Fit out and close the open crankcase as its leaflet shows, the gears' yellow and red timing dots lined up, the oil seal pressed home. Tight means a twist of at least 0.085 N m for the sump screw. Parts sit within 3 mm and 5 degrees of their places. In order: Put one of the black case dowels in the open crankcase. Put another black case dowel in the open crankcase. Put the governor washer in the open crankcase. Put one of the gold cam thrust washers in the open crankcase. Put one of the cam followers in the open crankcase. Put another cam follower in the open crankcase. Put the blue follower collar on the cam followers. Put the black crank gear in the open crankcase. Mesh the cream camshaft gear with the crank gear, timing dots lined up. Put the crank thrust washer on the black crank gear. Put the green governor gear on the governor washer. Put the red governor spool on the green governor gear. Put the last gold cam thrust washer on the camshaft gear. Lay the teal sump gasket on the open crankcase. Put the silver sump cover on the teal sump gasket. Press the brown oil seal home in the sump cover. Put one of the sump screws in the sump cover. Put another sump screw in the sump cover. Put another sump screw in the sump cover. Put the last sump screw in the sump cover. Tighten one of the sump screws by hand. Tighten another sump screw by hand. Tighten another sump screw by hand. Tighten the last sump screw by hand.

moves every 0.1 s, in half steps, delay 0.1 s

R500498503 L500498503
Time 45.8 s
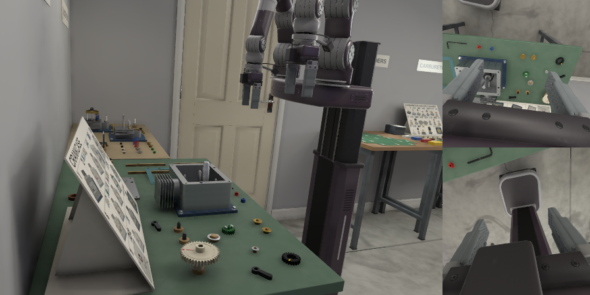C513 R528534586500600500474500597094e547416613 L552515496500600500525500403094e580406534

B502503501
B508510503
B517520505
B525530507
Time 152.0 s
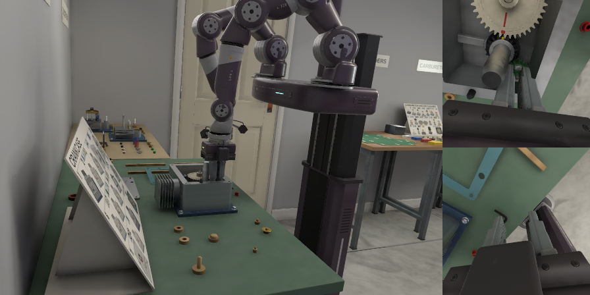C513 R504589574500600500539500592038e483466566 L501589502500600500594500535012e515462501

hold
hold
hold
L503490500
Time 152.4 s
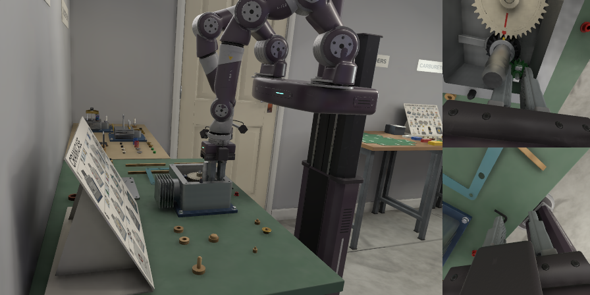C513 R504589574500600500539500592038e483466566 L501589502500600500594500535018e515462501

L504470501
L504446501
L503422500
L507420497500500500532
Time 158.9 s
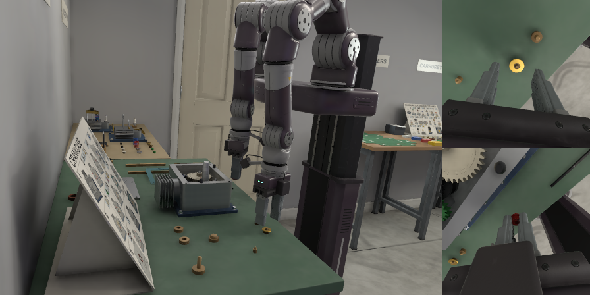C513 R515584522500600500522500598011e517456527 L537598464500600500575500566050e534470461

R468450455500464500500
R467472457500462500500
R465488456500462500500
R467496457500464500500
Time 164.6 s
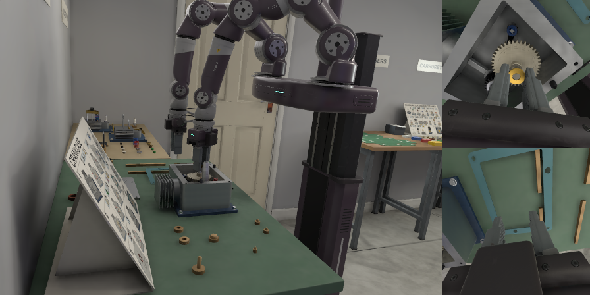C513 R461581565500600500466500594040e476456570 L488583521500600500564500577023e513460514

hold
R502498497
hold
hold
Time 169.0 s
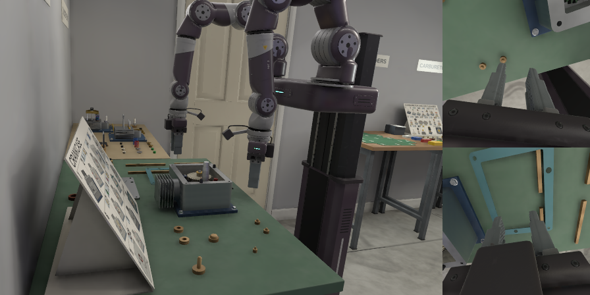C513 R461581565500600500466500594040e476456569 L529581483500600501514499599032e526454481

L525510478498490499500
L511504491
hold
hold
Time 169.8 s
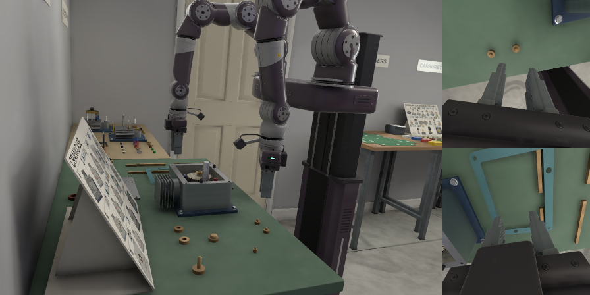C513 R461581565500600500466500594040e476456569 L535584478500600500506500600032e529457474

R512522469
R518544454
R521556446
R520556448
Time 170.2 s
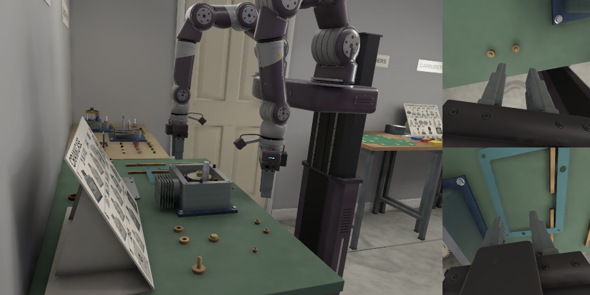C513 R463586559500600500466500594040e477461564 L536584478500600500506500600032e529457474

R515546464
R509532480
R505516493
R503504500
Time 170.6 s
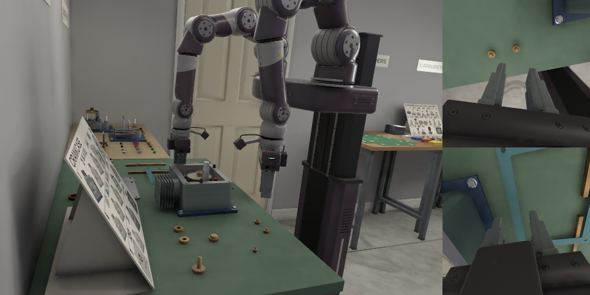C513 R466596550500600500466500594040e478471556 L535584478500600500506500600032e529457474

hold
hold
R500522500500500500490
R500544500
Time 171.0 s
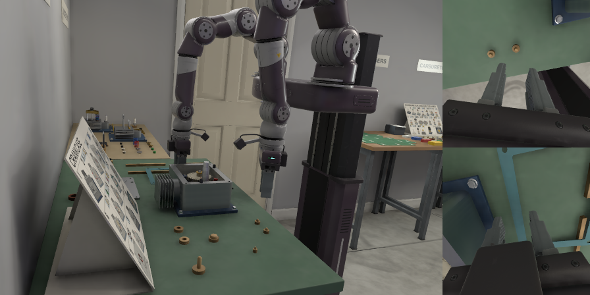C513 R466597550500600500466500594040e478471556 L535584478500600500506500600032e529457474

R502538501
R500518503
R502510501
R502508501
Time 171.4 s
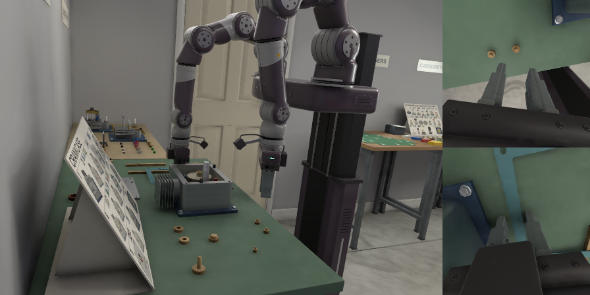C513 R466604550500600500466500594030e478479556 L535584478500600500506500600032e529457474

R502504501
hold
hold
R502500501500502500500
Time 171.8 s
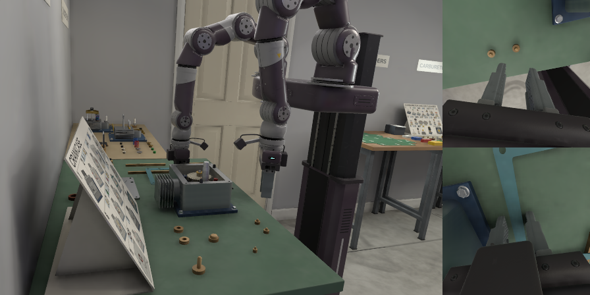C513 R466605550500600500466500594030e478480556 L536584478500600500506500600032e529457474

R502498501
hold
hold
hold
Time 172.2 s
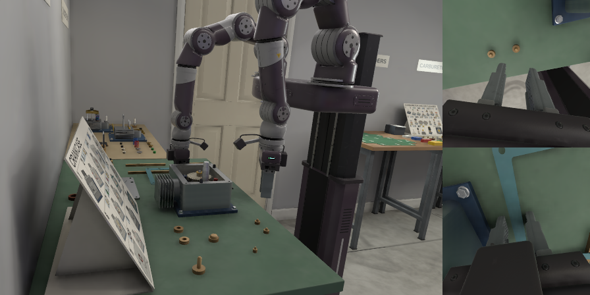C513 R466605550500600500466500594030e478480556 L535584478500600500506500600032e529457474

R502498501500500500470
L502498501
hold
hold
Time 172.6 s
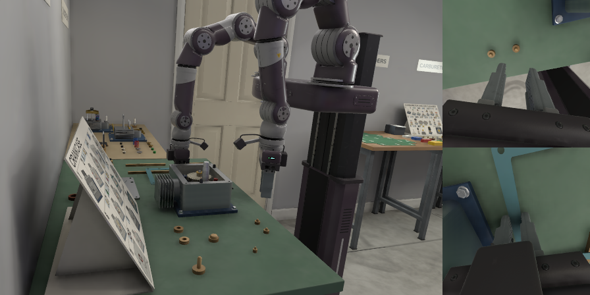C513 R466605550500600500466500594017e478480556 L536584478500600500506500600032e529457474

R502494501
R502478501
R501458498
R503434492500504500500
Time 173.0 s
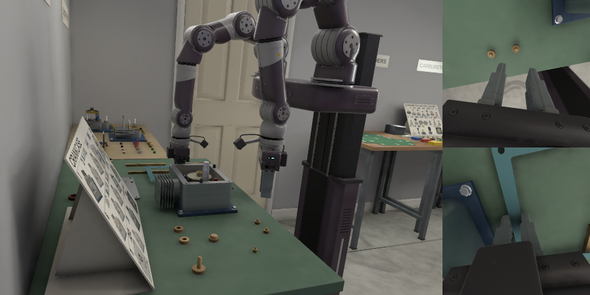C513 R466601550500600500466500594017e478475556 L535584478500600500506500600032e529457474

R503416482500510500500
R502406472500514500500
R503408465500516500500
R504426459501520498500
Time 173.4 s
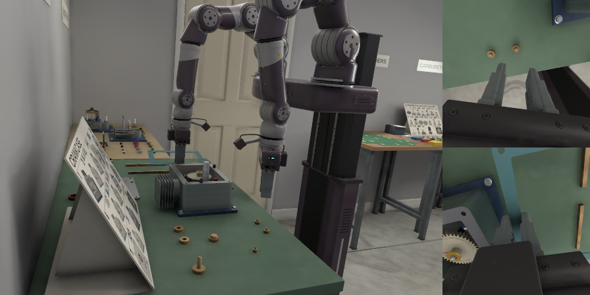C513 R467582544499600500475500597017e483457553 L536584478500600500506500600032e529457474

R505446455501524498500
R505464445500528500500
R506472436500532500500
R506474429498534499500
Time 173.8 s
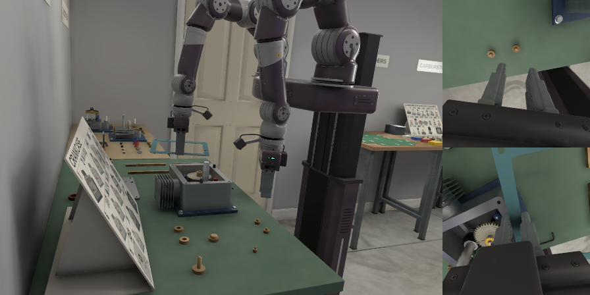C513 R467573534499600501493499600017e487451549 L535584478500600500506500600032e529457474

R506474426498536499500
R509478428500536500500
R508482430499536502500
R506490436497532500500
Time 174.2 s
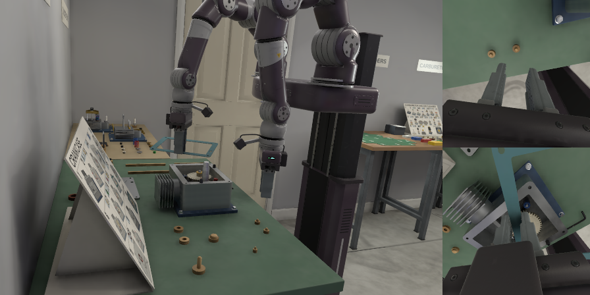C513 R469568518500600501520499598017e493450541 L536584478500600500506500600032e529457474

R504496446498526499500
R503508465500518500500
R503514482499518502500
R502510494499550502500
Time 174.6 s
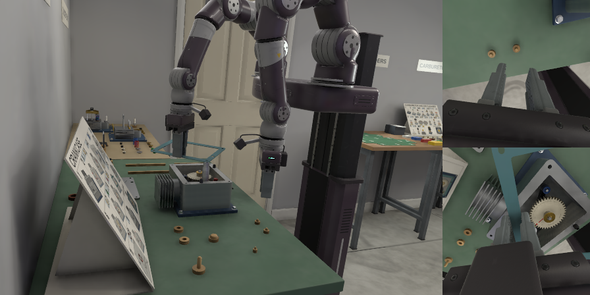C513 R470569507500600501538499593017e495453535 L536584478500600500506500600032e529457474

R502502501500588500500
R500498503500608500500
R500498503499602502500
R500498503499564502500
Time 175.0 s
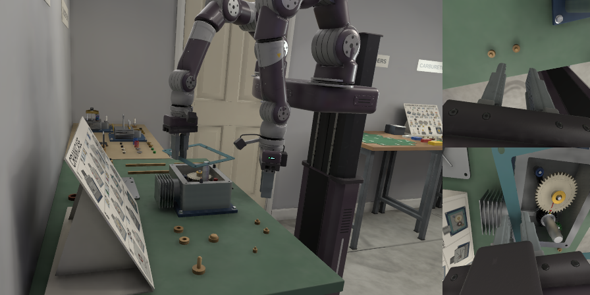C513 R470570507500600500586500551017e495455535 L536584478500600500506500600032e529457474

R502498501500522500500
hold
R502500504500500500500
R500498503
R502498501499500502500
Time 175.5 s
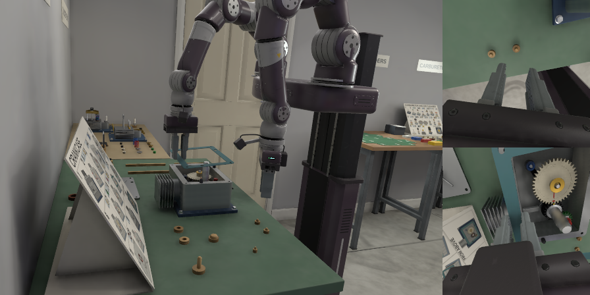C513 R470570507500600500594500534017e495455535 L536584478500600500506500600032e529457474

R502498501497500508500
R503502502495500514500
R503512502
R503522502
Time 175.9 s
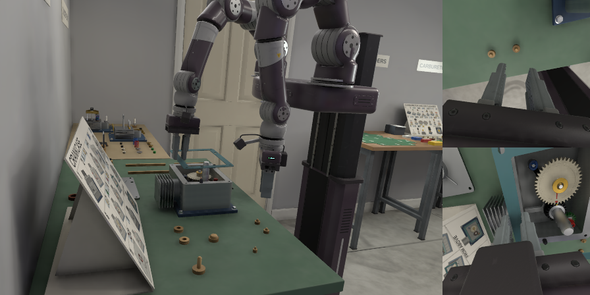C513 R470571507493600498594507534017e497454534 L536584478500600500506500600032e529457474

R500530503
R499528502
R500522503
R503516502
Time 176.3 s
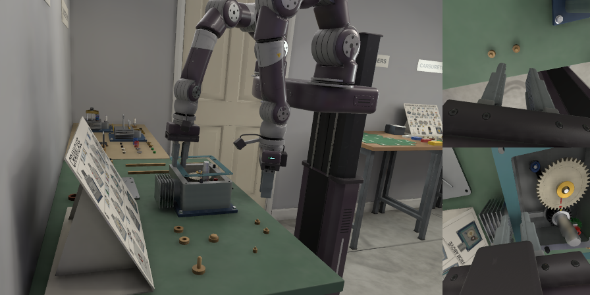C513 R470577507494600498594507534017e496459534 L535584478500600500506500600032e529457474

R503512502
R503514502
R500516503
R499514502499500502500
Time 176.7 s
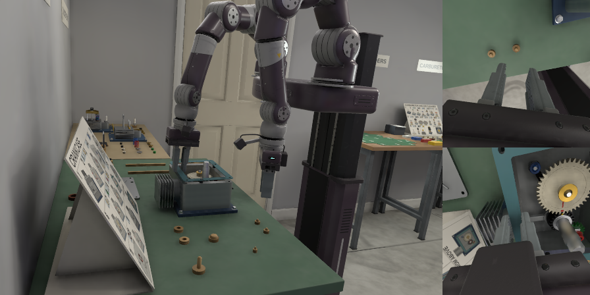C513 R470581507494600498594507534017e496462533 L536584478500600500506500600032e529457474

hold
hold
hold
hold
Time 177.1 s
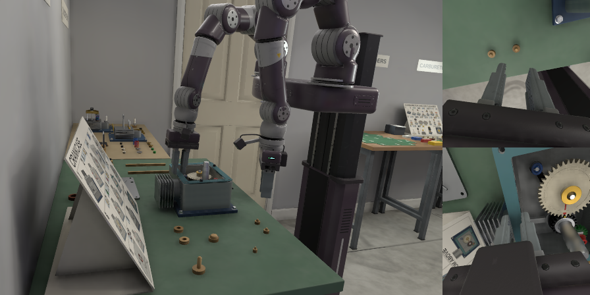C513 R470582507493600497594508534017e495463533 L536584478500600500506500600032e529457474

hold
R502500501500500500511
hold
hold
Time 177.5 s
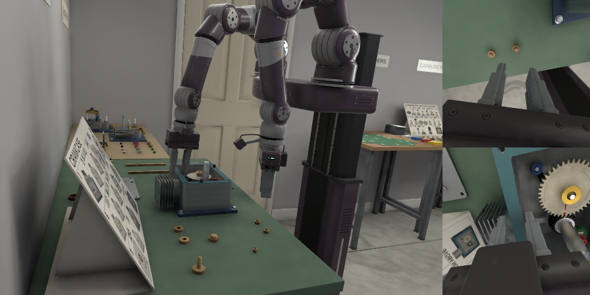C513 R470582507493600498594507534028e495463533 L536584478500600500506500600032e529457474

hold
R502492504500500497500
R503478502502500494500
R503466502504500491500
R503462502504500491500
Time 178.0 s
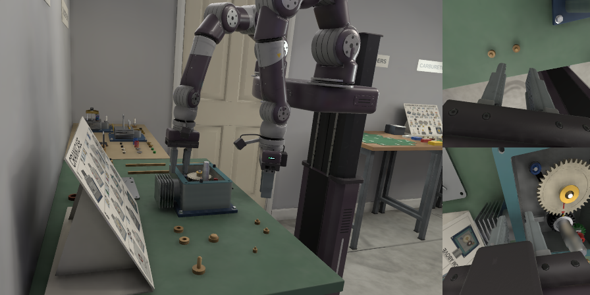C513 R470579507496600498594504534028e495461533 L536584478500600500506500600032e529457474

R503466502502500494500
hold
R500494503
hold
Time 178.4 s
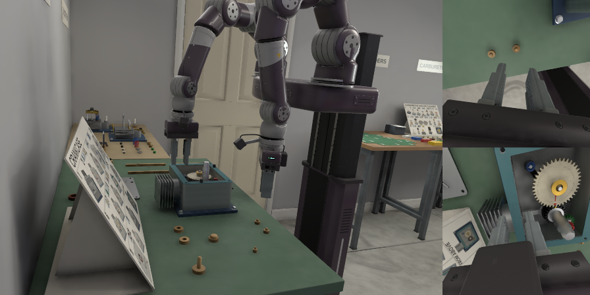C513 R471574507500600500594500534028e495458534 L536584478500600500506500600032e529457474

R502498501
hold
hold
R502498504
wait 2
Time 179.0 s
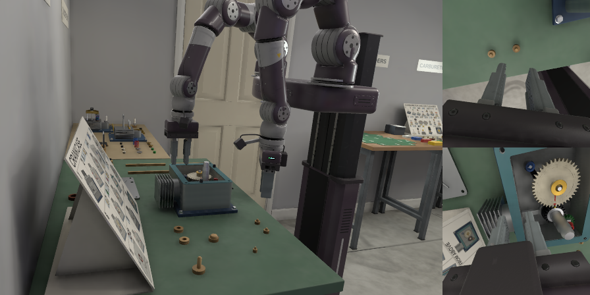C513 R471574507500600500594500534028e495458534 L536584478500600500506500600032e529457474

R500500503
B501499504
B502495514
B505491526
B507487538
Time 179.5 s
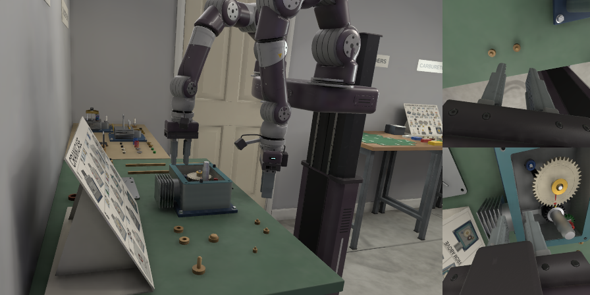C513 R471574506500600500593500536028e495458533 L536584477500600500504500600032e529457473

R499498504 B509483549
B511480558
B513477565
B514475571
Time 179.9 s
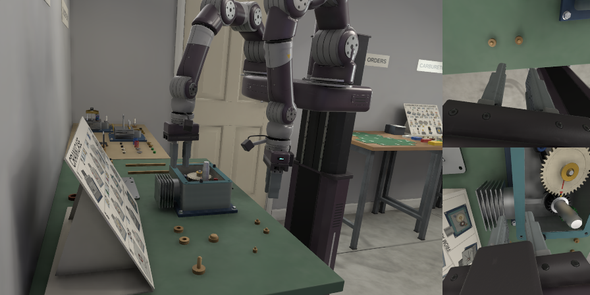C513 R472574497500600500588500548028e492458527 L540584478500600500490500600032e534457473

B515475575
B515474577
B515474576
B514475573
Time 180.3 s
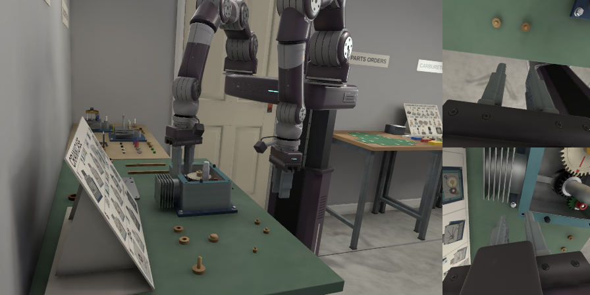C513 R477574481500600500573500569028e488458515 L548584480500600500465500594032e544457474

B513477568
B512479561
B510482553
B508486543
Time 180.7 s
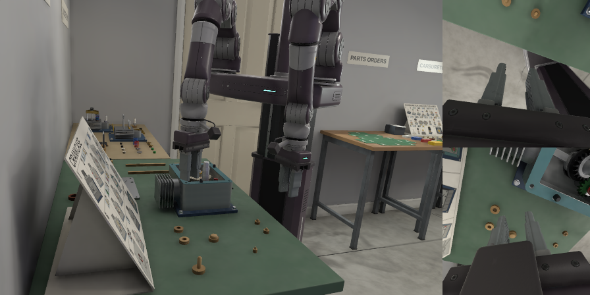C513 R482574472500600500559500581028e488458508 L553584483500600500449500586032e549457476

B506489531
B504493519
hold
hold
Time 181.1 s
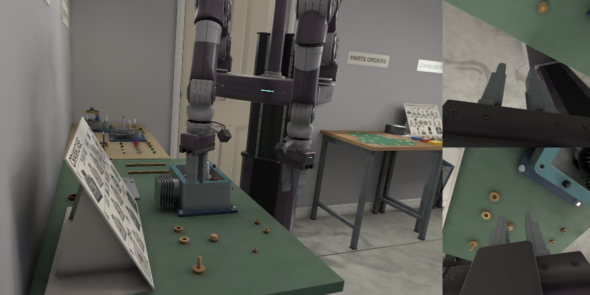C513 R486574466500600500550500586028e488458503 L555584485500600500441500580032e553457478

R500496503500500500540 B500500500
R496492509500496500540
R486488520500492500540
R469492537500482500513
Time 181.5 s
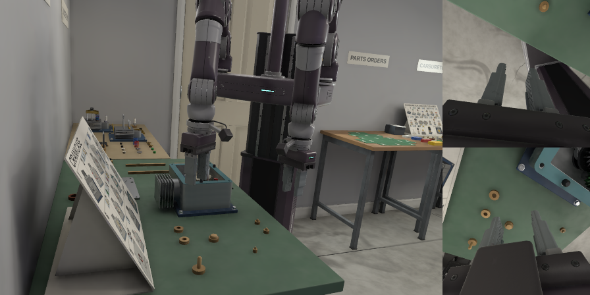C513 R486573467500600500549500587068e487456503 L556584485500600500441500580032e553457478

R454500555500472500500
R446506567500466500500
R439506569500464500500
R434506569500462500500
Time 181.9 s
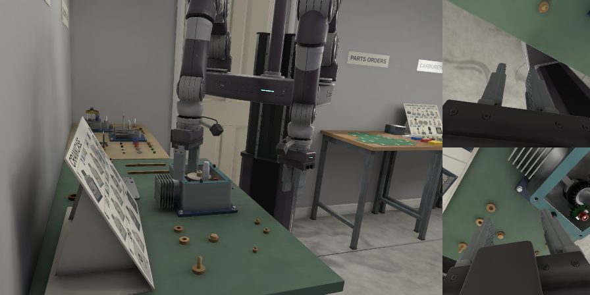C513 R476574479500600499529501596074e478452507 L555584485500600500441500580032e553457478

R431506566500462500500
R428506564502462501500
R427508561502462501500
R426508556500462500500
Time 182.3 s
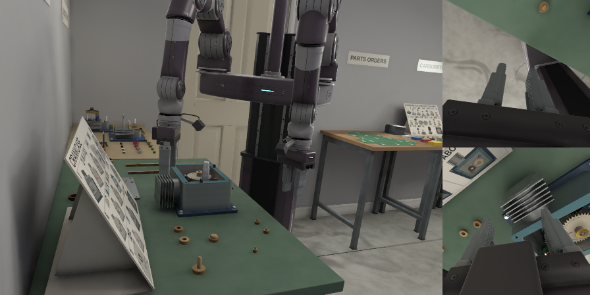C513 R462575491500600500504500600074e469451511 L555584485500600500440500580032e553457478

R423510553500462500500
R421522550502462501500
R419536548502464501500
R417546544500464500500
